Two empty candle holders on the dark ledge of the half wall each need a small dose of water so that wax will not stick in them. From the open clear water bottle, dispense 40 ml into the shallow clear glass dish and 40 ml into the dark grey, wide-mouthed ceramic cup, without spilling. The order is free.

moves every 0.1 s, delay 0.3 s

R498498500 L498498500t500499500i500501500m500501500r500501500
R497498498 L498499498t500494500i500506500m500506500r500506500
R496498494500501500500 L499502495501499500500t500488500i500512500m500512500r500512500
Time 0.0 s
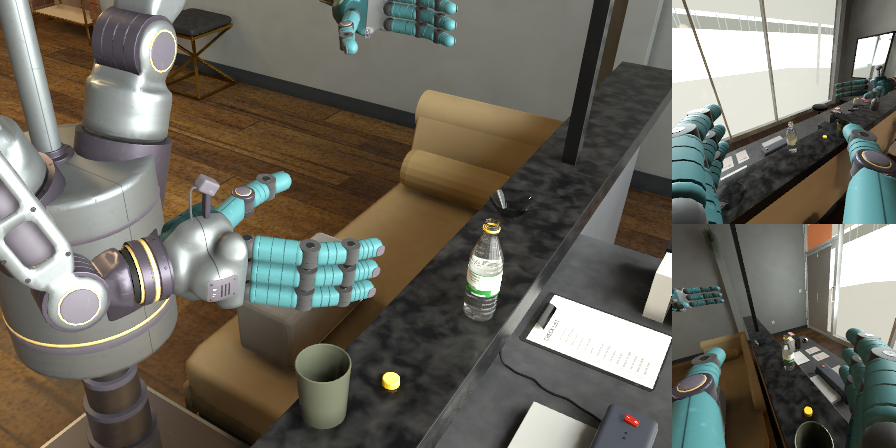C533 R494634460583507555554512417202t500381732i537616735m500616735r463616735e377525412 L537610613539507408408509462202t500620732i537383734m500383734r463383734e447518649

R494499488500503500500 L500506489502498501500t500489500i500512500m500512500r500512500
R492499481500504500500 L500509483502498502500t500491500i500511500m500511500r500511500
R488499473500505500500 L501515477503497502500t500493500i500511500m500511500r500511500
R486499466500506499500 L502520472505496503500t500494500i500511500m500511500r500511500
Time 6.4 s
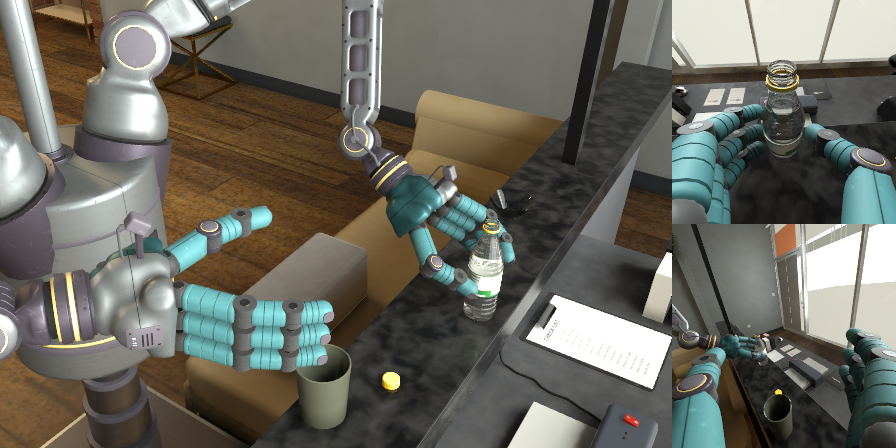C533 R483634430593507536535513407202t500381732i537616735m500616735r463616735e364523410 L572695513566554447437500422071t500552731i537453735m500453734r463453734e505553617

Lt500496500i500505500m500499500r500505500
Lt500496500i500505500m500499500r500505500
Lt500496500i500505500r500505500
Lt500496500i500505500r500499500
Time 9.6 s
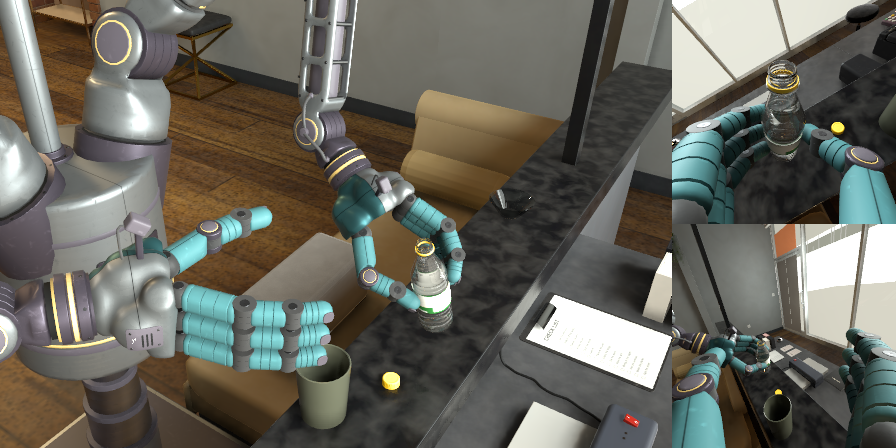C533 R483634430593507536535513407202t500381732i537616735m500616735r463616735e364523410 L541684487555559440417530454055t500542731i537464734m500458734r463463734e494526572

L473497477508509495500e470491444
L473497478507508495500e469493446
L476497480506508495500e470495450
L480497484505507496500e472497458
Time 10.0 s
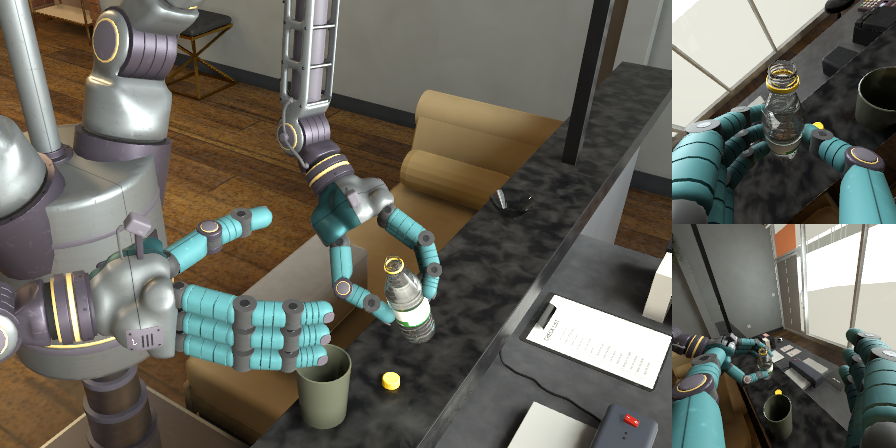C533 R483634430593507536535513407202t500381732i537616735m500616735r463616735e364523410 L528684477549562439413541471055t500542731i537464734m500458734r463463734e482520546

L484497488504505497500e477499468
L489497493503503498500e483500479
L493498496502502498500
L496498499
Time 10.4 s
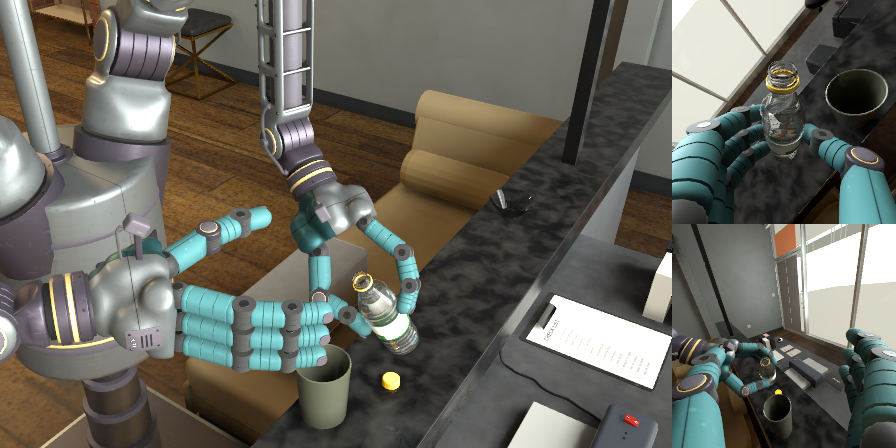C533 R482634430593507536535513407202t500381732i537616735m500616735r463616735e364523410 L520684470547563438413547483055t500542731i537464734m500458734r463463734e473518532

hold
hold
hold
hold
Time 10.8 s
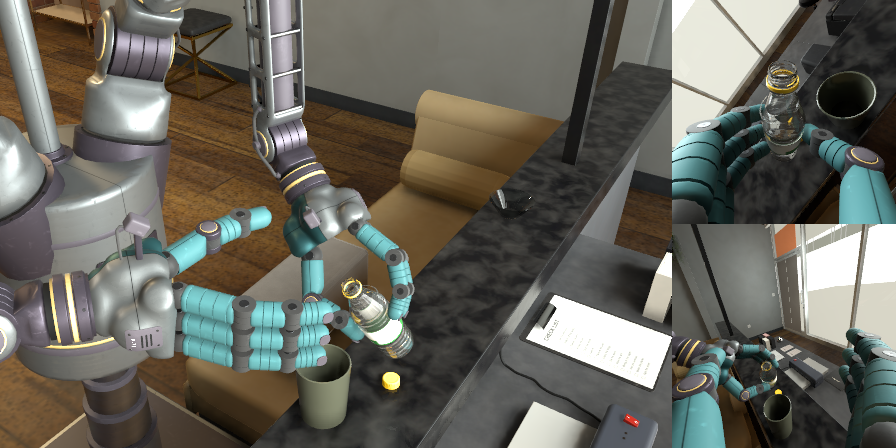C533 R482634430593507536535513407202t500381732i537616735m500616735r463616735e364523410 L518684468546564439414549486055t500542731i537464734m500458734r463463734e468518526

hold
L500498503
hold
hold
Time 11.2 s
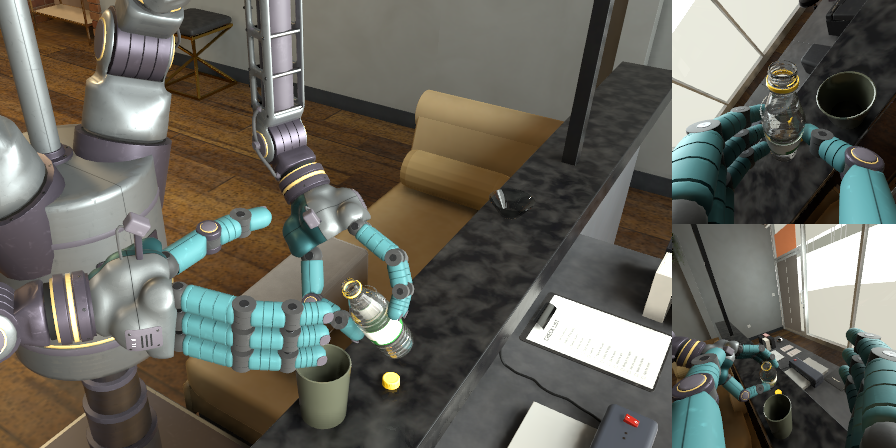C533 R482634430593507536535513407202t500381732i537616735m500616735r463616735e364523410 L518684468546564439414549486055t500542731i537464734m500458734r463463734e468518526

hold
L501499500501502498500
L503500498503504496500
L505502495505507494500
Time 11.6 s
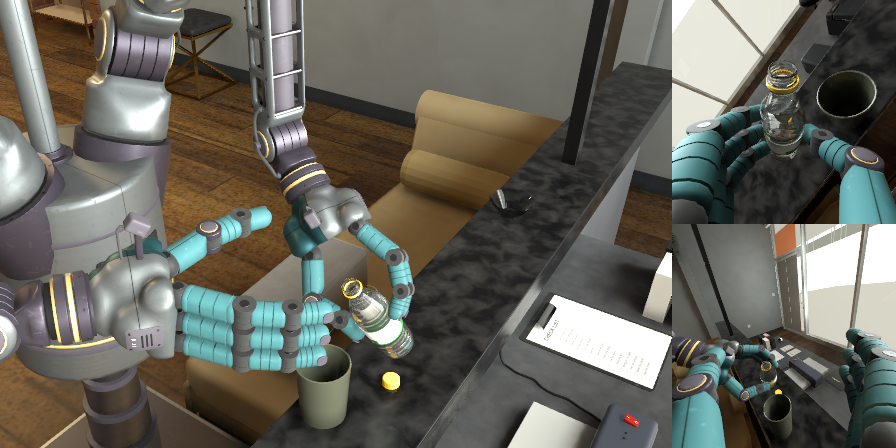C533 R483634430593507536535513407202t500381732i537616735m500616735r463616735e364523410 L518684468546564439414549486055t500542731i537464734m500458734r463463734e468518526

L506503494506508492500
L507504494506508491500
L505504495506508491500
L505504495506508491500
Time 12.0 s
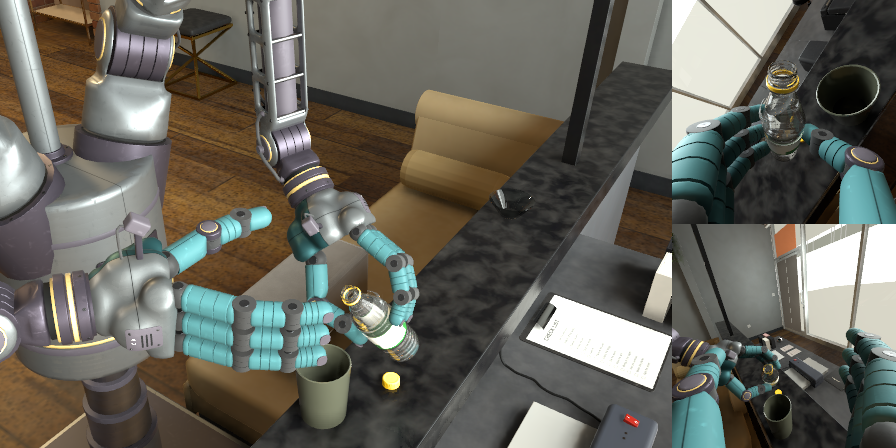C533 R483634430593507536535513407202t500381732i537616735m500616735r463616735e364523410 L520686466546564438417556497055t500542731i537464734m500458734r463463734e467520522

L504505495507509491500e489514473
L504504495507509491500e481514466
L503502495507508491500e480513468
L503499495507508491500e476512469
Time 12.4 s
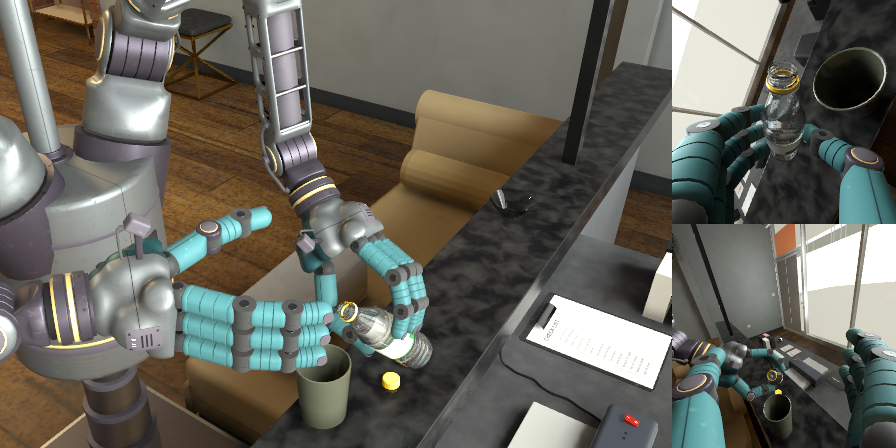C533 R483634430593507536535513407202t500381732i537616735m500616735r463616735e364523411 L522689463546563438425565510055t500542731i537464734m500458734r463463734e466523516

L503497495507508490500e473514468
L504495495507508490500e474513472
L504495495507508490500e473513472
L505494495507508491500e470515471
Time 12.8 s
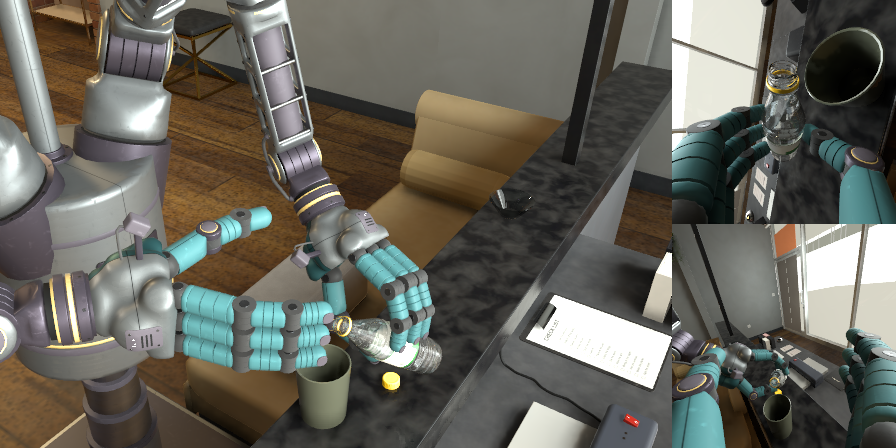C533 R483634430593507536535513407202t500381732i537616735m500616735r463616735e364523410 L524691460545564438438573529055t500542731i537464734m500458734r463463734e455529501

L505494494507509490500e473516473
L505493494507509490500e472517474
L505492494507508490500e469520473
L504493495506507491500e474517478
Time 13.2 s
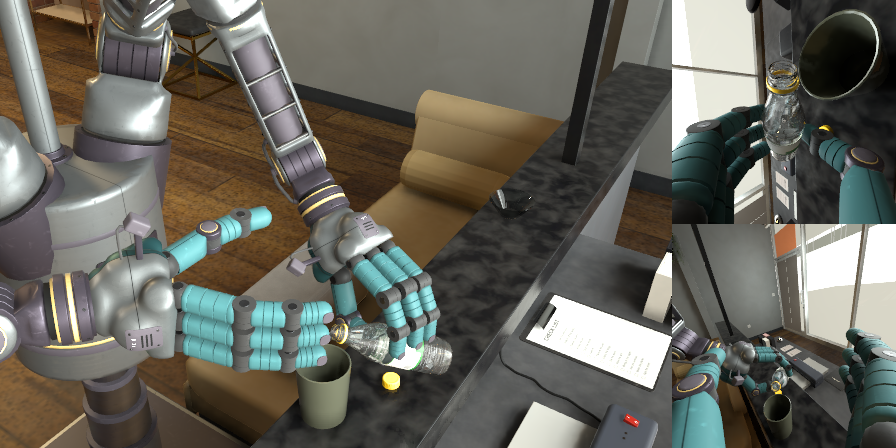C533 R483634430593507536535513407202t500381732i537616735m500616735r463616735e364523411 L526690457545564438450576542055t500542731i537464734m500458734r463463734e447532493

L503493496504505492500e483512485
L502495498503504494500e490509490
L501495498502503496500e492507493
L501495499502502497500e491509493
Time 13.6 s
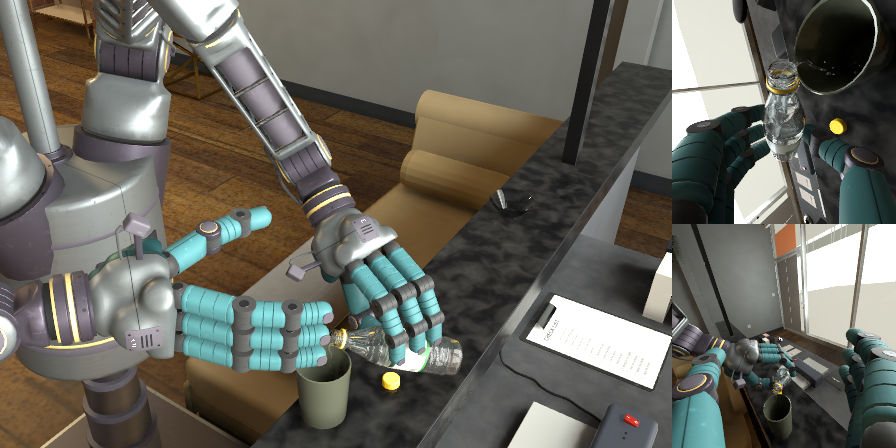C533 R482634430593507536535513407202t500381732i537616735m500616735r463616735e364523411 L528688454545564438467577555055t500542731i537464734m500458734r463463734e436537484

L500495500501501497500e488511490
L499496500501501498500e488512489
Le490512490
L500497501500500499500
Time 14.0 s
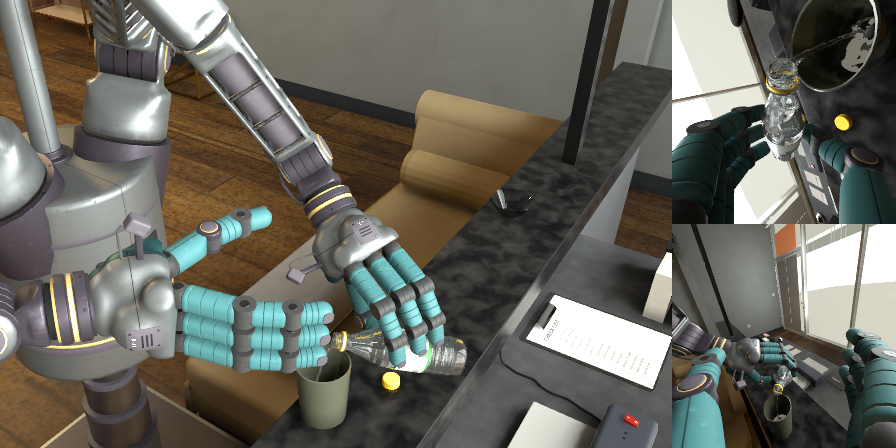C533 R483634430593507536535513407202t500381732i537616735m500616735r463616735e364523411 L528687453546564438474576559055t500542731i537464734m500458734r463463734e430540480

hold
L500496502500500499500
L500497502500501499500
L500496501
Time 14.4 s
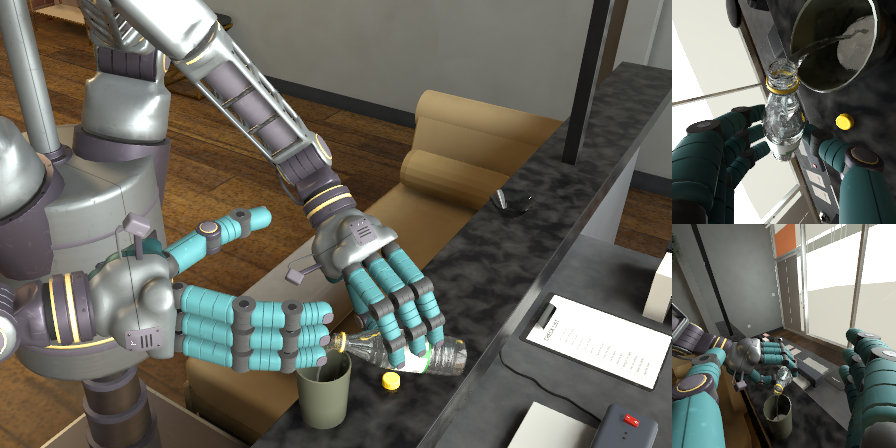C533 R483634430593507536535513407202t500381732i537616735m500616735r463616735e364523410 L528687452546564438475576560055t500542731i537464734m500458734r463463734e427543478

L500497501500501499500
hold
L499497501
L499496501500500499500
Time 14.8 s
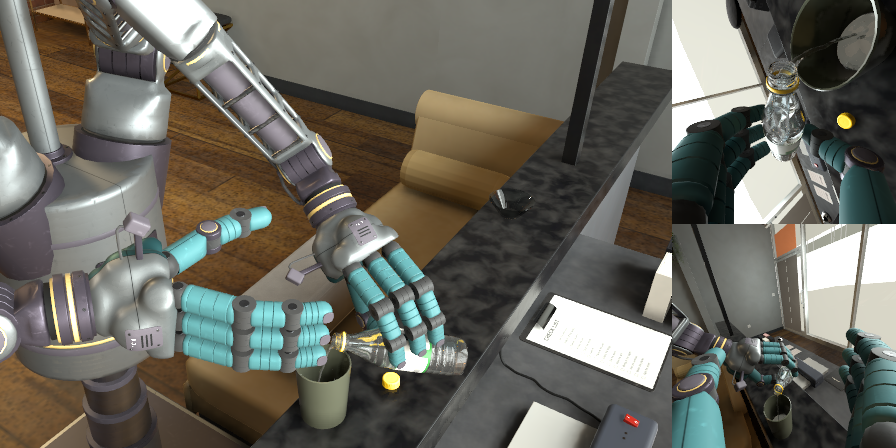C533 R483634430593507536535513407202t500381732i537616735m500616735r463616735e364523410 L529687452546564438476576560055t500542731i537464734m500458734r463463734e427543478

hold
L500497502501501499500
L500497502
hold
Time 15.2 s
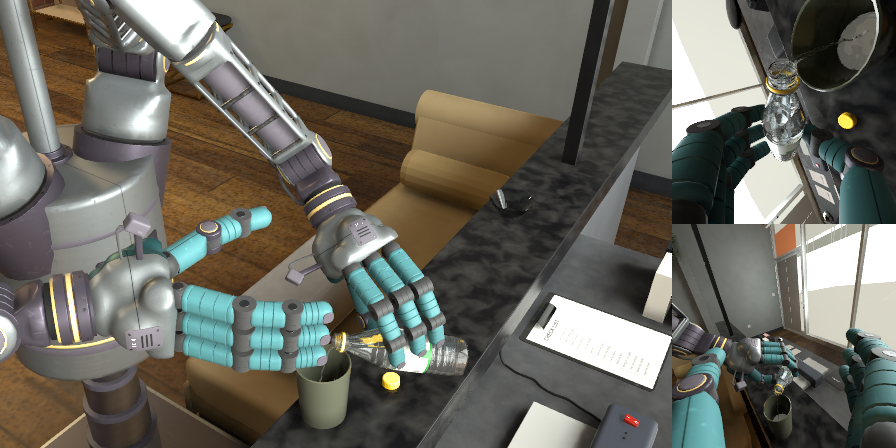C533 R482634430593507536535513407202t500381732i537616735m500616735r463616735e364523410 L528687452546563438477576561055t500542731i537464734m500458734r463463734e426543478

L499497501500500499500
hold
hold
L499499505498498502500
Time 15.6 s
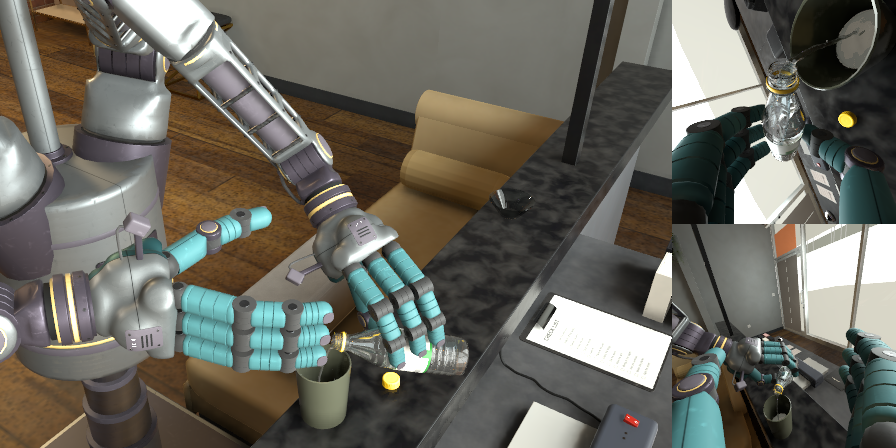C533 R483634430593507536535513407202t500381732i537616735m500616735r463616735e364523410 L529686452546564438478576562055t500542731i537464734m500458734r463463734e426543477

L498501508496495505500
L497503511493492508500
L495503511492490510500
L493503511492489510500
